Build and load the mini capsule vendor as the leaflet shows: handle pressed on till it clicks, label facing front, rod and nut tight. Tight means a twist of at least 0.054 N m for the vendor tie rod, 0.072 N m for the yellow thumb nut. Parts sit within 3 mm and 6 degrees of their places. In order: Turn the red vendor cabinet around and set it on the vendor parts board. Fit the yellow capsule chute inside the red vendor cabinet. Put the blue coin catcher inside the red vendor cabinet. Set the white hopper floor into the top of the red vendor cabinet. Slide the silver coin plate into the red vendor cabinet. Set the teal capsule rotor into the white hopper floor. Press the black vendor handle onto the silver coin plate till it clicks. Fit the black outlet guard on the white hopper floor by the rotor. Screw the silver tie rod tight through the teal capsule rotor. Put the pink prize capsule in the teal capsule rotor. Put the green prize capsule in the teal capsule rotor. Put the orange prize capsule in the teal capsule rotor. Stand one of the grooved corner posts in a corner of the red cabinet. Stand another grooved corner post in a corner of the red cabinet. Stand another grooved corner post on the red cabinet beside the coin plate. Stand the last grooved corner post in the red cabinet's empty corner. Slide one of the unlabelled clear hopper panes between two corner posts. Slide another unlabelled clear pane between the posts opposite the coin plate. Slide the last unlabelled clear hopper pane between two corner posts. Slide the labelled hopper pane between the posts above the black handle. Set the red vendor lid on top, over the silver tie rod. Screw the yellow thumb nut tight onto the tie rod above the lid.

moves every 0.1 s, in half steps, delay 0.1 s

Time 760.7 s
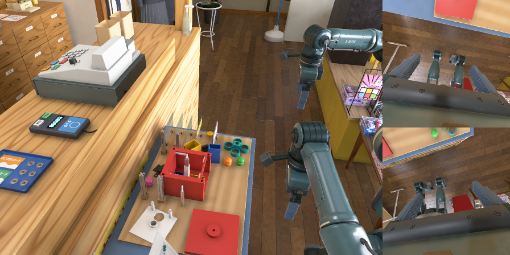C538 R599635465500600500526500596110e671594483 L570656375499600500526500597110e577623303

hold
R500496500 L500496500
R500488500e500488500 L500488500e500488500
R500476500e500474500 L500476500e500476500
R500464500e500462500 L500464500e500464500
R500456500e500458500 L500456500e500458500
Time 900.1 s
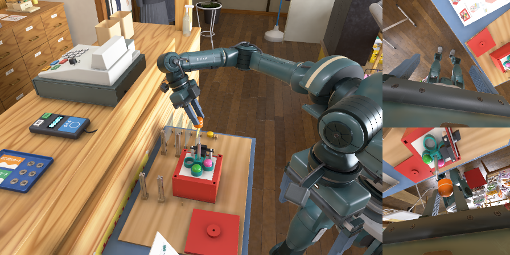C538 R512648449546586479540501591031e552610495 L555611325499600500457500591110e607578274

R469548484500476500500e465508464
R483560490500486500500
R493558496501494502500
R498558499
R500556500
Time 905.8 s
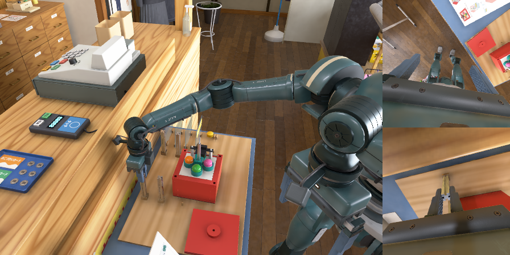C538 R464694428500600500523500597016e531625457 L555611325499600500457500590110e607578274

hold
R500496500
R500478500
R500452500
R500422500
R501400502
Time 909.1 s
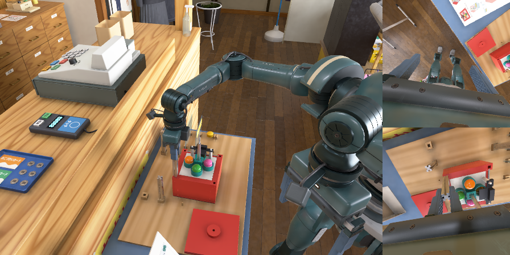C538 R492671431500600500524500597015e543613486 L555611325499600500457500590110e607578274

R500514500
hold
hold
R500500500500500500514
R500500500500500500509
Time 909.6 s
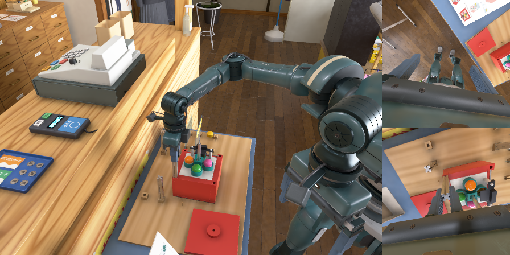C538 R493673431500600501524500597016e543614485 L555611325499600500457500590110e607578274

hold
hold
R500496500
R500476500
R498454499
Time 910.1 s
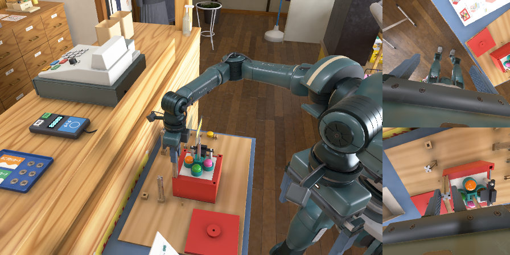C538 R493673431500600501524499597024e543614485 L555611325499600500457500590110e607578274

R490444494
R480448489
R468466482500498500500
R461488477500498500506
R458504476
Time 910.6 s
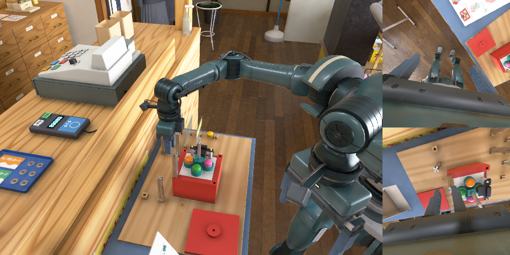C538 R487661428500600500523500597024e540612482 L555611325499600500457500590110e607578274

R461518477500498500500
R466540480
R473562484
R485578492500500500500
R495582497
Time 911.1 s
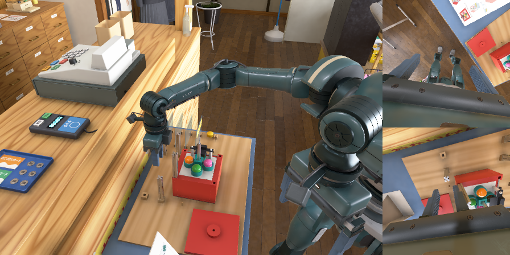C538 R479669423500600500522500598030e535615473 L555611325499600500457500590110e607578274

R499570498
R500554500
R500528500498500501500
hold
R500500500
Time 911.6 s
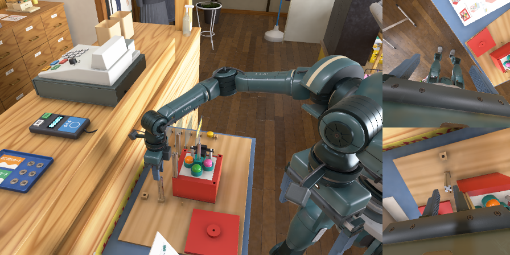C538 R478685423500600500522500598030e535621471 L555611325499600500457500591110e607578274

hold
R500502500
R503516503
R506534507502502499500
R503544505
R500544500
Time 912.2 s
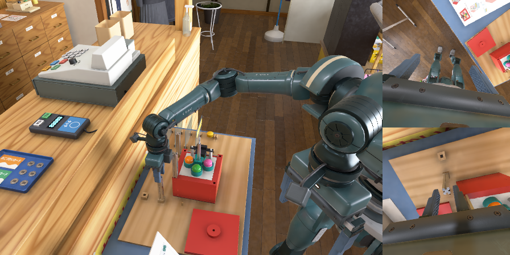C538 R479688424500600500523500597030e536622471 L555611325499600500457500590110e607578274

R500528500
R500510500500500500470
hold
hold
hold
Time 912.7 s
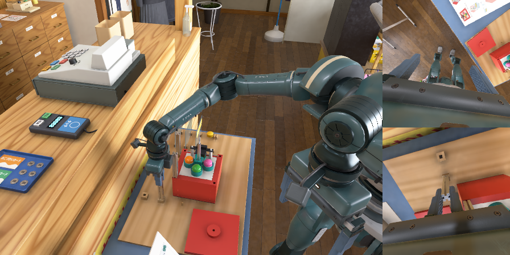C538 R479695424500600501523499597016e536624470 L555611325499600500457500590110e607578274

R500496500
R500474500
R500446500
R501412502
R502388501
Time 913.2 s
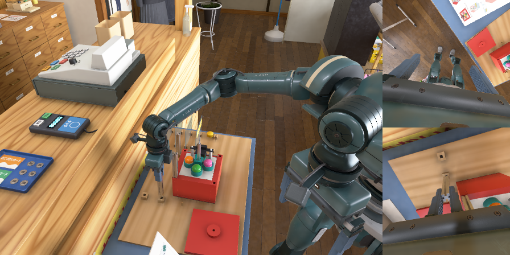C538 R479687424500600501523499597015e536622471 L555611325499600500457500590110e607578274

R501372502
R502368501
R502368501
R506374500
R523390500
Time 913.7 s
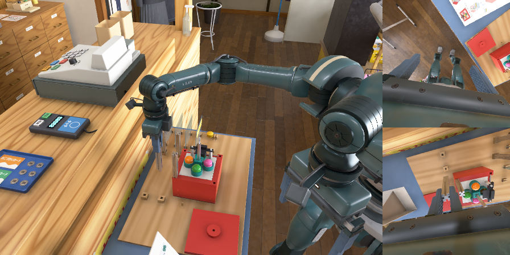C538 R479657424500600500523500597015e535611473 L555611325499600500457500590110e607578274

R544414501
R571446502e518478535
R595474499500500500500
R613500499
R626516497
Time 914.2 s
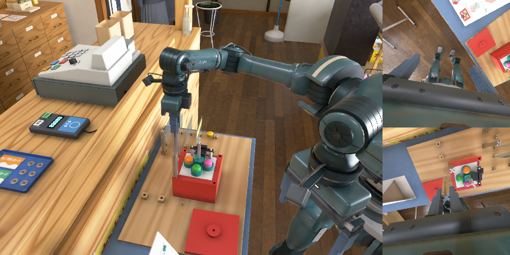C538 R497637424500600500523500597015e538604479 L555611325499600500457500590110e607578274

R622530498
R607542498
R582556499499500498500
R555564498
R531566498
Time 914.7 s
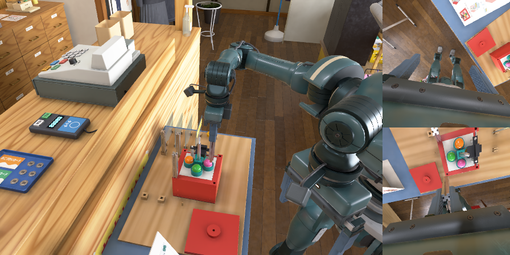C538 R524646423500600500523500597015e548606491 L555611325499600500457500591110e607578274

R512562499
R504560499
R499558498
R499552498
R499544498
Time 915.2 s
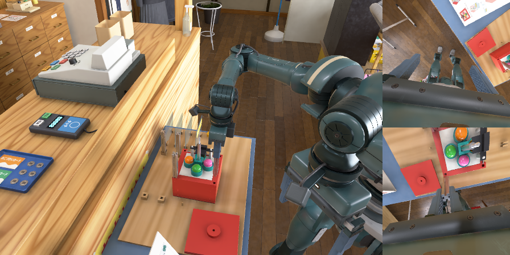C538 R526663423500600500523499597015e550610493 L555611325499600500457500590110e607578274

R500526500
hold
hold
hold
R499506498500502500500
R498514499
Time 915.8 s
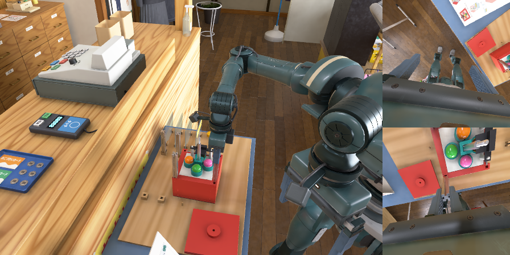C538 R527667423500600500523500597015e551611493 L555611325499600500457500590110e607578274

R499516498
R499514498
hold
R500502500
hold
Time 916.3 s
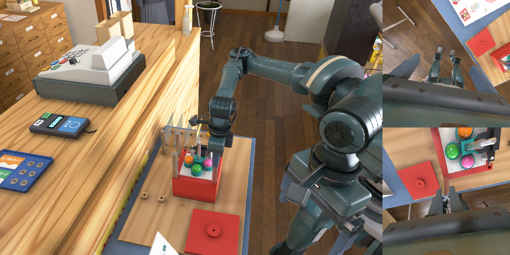C538 R526671423500600500524499597015e550612493 L555611325499600500457500590110e607578274

hold
R500510500
R500516500
R500512500
R500504500
hold
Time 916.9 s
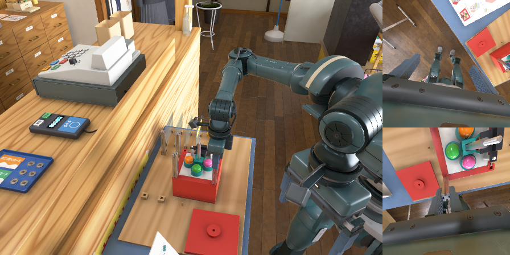C538 R526673423500600500524499597015e550613493 L555611325499600500457500590110e607578274

hold
R500500500500500500515
R500500500500500500509
hold
hold
R500488500
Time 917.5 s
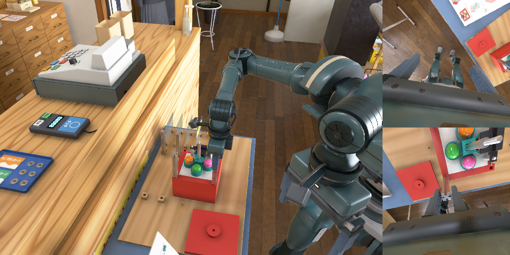C538 R526673423500600500524499597024e550613493 L555611325499600500457500590110e607578274

R501466502
R499440504500504500500
R494420510500508500500e504476507
R483420523500516500500e509474512
R469438539500526500500e517478516
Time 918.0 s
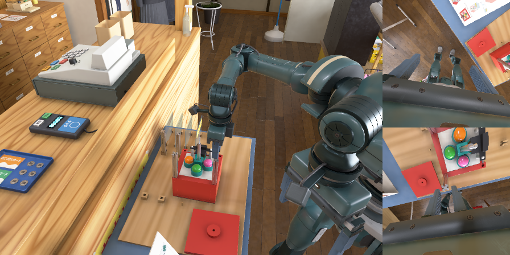C538 R525659424500600500528500596024e551610494 L555611325499600500457500591110e607578274

R455464558499538498500
R441490574499552498500
R430510587500562500506
R425520592500566500500
R424524595500566500500
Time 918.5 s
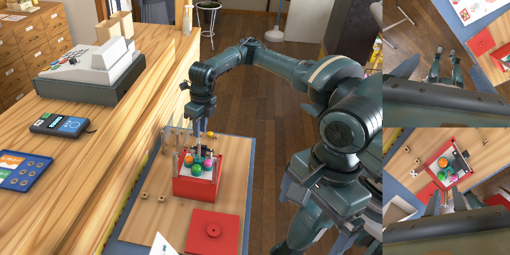C538 R511654442501600500566500575030e558606499 L555611325499600500457500590110e607577274

R424524595500566500500
R424526595501566502500
R422526595501568502500
R422528595500568500500
R423530591500566500500
